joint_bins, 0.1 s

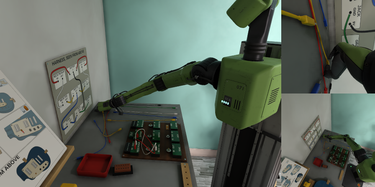R joints -14 66 59 -25 32, 346 -799 804, -14 -74 -66, 96 -27 10, 12, tips 17 28 106, 18 66 108, 6 43 74, -10 40 66. Torso joints 654. Base. Camera 726 322 1412, -49 -78 -38, -84 54 -2

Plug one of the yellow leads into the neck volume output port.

129 127 127 128 127 33 128 128 128 128 128 128 128 128 128 128 128 128 128 128 128 128
